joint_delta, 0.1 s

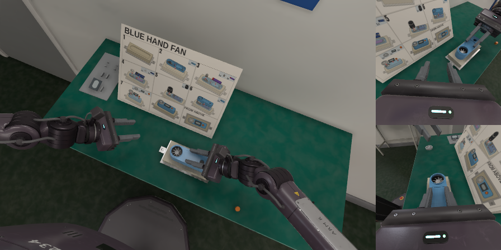R joints 59 61 -96 105 -25 23 -141, 407 -75 81, 2 84 -54, 100 -1 2, 30. L joints 63 81 -107 133 -1 -16 -118, 402 134 131, 55 -57 -61, -72 -69 0, 43. Torso joints 732. Base. Camera 227 -87 776, 38 9 -92, 38 -92 6

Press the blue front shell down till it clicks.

R497491492489491487499499 L503499502500495500505500 T499 B500500500
